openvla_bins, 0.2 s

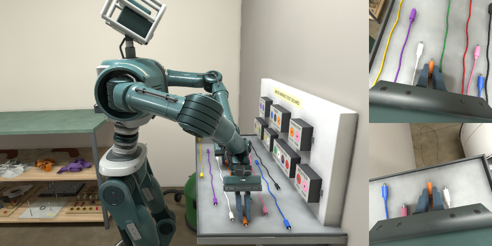R 181 283 740, 2 97 -25, -100 2 2, 11. L 189 172 1107, 6 66 75, 100 -3 -5, 11. Base. Camera 507, -4 -96 -29

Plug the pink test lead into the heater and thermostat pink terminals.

125 113 129 129 131 127 0 126 114 128 128 130 128 0 128 128 128
